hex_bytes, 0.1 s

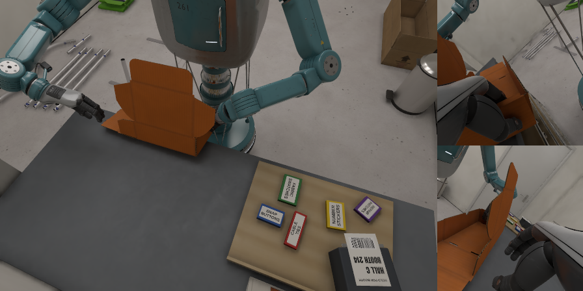R -403 597 488, 34 94 -2, 89 -32 -32, 40, tips 15 19 125, 21 74 125, 4 74 125. L -53 700 506, -9 100 3, 95 9 -31, 3, tips 17 -38 123, 20 -56 124, 4 -57 123. Base. Camera 1499, -2 85 53, 100 3 0

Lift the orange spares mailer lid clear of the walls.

81B7247DD8477F07F894C800800800800800800800800800800800800800800800FFF800800800800800800800800800800800800
